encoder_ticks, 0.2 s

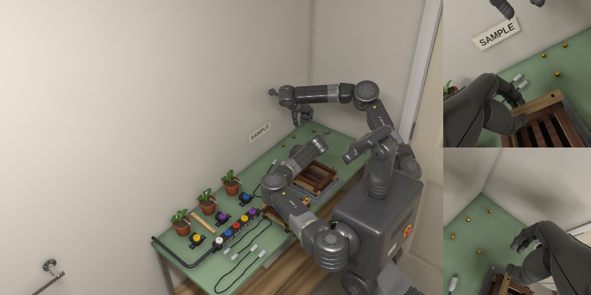R joints 123 31 -121 75 91 -108 124, 536 -322 240, -2 2 -100, -5 -100 -2, 26, tips 15 27 125, 24 67 126, 7 68 126, -10 41 66, -21 39 59. L joints 88 -16 -90 74 47 -81 100, 464 -243 104, 4 -22 -97, -100 -5 -3, 12, tips 16 -31 124, 24 -58 126, 7 -59 125, -10 -43 56, -22 -42 51. Torso joints 312. Base. Camera -375 939 1391, 59 -51 -63, -71 -70 -10
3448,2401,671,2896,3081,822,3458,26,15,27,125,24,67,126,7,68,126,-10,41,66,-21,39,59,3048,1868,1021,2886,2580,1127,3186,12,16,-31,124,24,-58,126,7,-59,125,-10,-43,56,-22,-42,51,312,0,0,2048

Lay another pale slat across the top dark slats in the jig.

3448,2401,671,2896,3081,822,3458,26,15,26,125,24,67,126,7,68,126,-10,41,66,-21,39,59,3039,1868,1014,2885,2572,1132,3191,0,17,-39,123,23,-52,124,6,-57,124,-10,-43,55,-21,-42,51,312,0,0,2048
